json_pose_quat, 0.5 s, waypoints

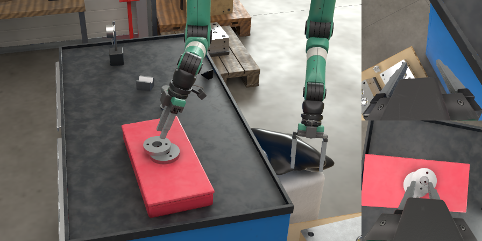R 320 -266 145, 17 -35 -92, -89 -45 0, 33. L 238 199 2, 48 0 -88, 0 -100 0, 80. Base. Camera 1633 74 1099, -81 -17 -56, -19 98 -2
{"right": {"position": [0.320, -0.266, 0.145], "rotation": [0.106, 0.835, -0.513, 0.170], "gripper": 0.033}, "left": {"position": [0.238, 0.199, 0.002], "rotation": [0.000, 0.969, 0.000, 0.247], "gripper": 0.080}, "base": [0.000, 0.000, 0.000]}

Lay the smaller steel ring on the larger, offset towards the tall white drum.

{"right": {"position": [0.338, -0.198, 0.162], "rotation": [0.089, 0.888, -0.411, 0.188], "gripper": 0.080}, "left": {"position": [0.238, 0.199, 0.003]}}
